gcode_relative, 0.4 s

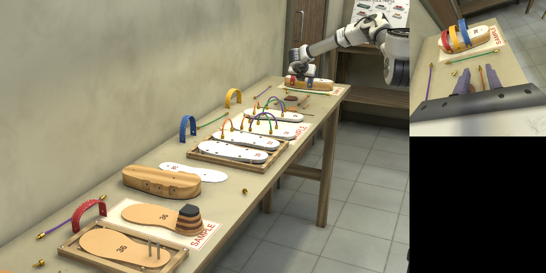R 684 -612 103, -2 -82 -57, -100 3 0, 36. Base. Camera 149 1473 659, 42 -83 -37, -89 -45 0

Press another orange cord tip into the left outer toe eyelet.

G91 G1 X-0.6 Y-30.1 Z-52.5 A-2.4 B-0.1 C0.3 S35.6
